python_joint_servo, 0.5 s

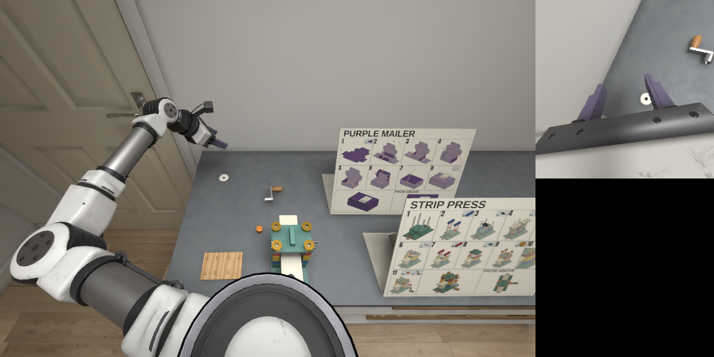R joints -74 82 83 90 77 62 44, 832 172 191, 46 -45 -76, -79 -60 -13, 62. Torso joints 687. Base. Head 0 50. Camera 247 0 674, 64 0 -77, 0 -100 0
arm.servo_j([-1.285, 1.439, 1.453, 1.568, 1.342, 1.080, 0.775])
arm.gripper.move(0.062)
torso.move(0.687)
base.move(0.000, 0.000, 0.000)
head.move(0.001, 0.874)

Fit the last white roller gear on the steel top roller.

arm.servo_j([-1.492, 1.144, 1.510, 1.579, 1.280, 0.991, 0.972])
